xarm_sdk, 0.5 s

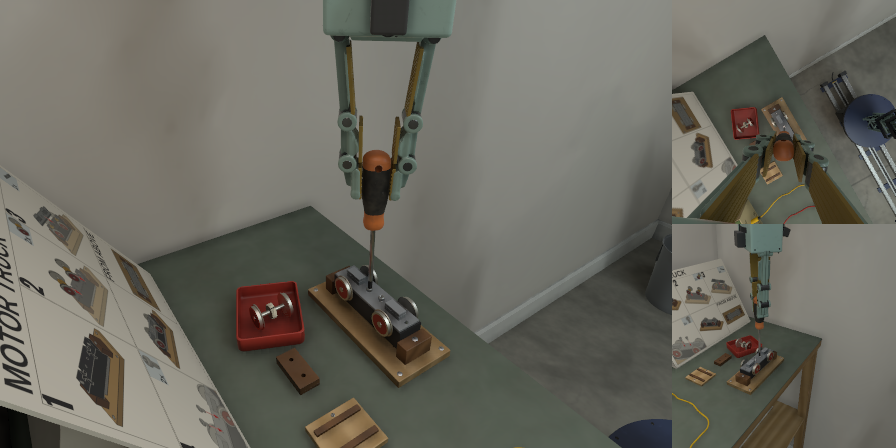R 656 -442 231, -1 -2 -100, -79 61 -1, 32. Camera 977 -64 477, -48 -69 -54, -82 57 0
arm.set_servo_cartesian([656.1, -442.2, 230.6, -179.5, -1.3, -128.0])
arm.set_gripper_position(153)

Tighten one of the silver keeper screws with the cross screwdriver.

arm.set_servo_cartesian([656.1, -442.5, 226.0, -179.9, -1.2, -101.6])
arm.set_gripper_position(0)
